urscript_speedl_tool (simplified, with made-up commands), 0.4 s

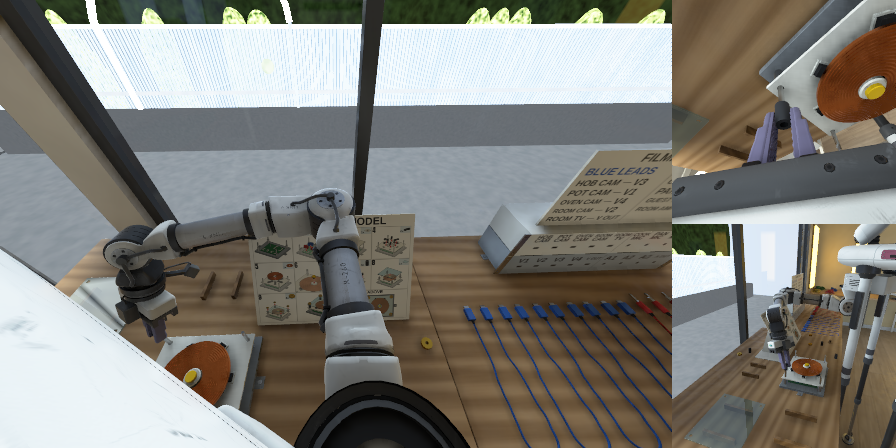R -399 516 201, -16 94 -31, 88 0 -47, 17. Base. Camera 628, 0 68 73, 100 0 0

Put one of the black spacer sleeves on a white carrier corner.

speedl(in_tool([0.009, 0.001, 0.021, 0.00, 0.00, 0.00]), a=5)
rq_move(254)
set_base([0.000, 0.000, 0.000])
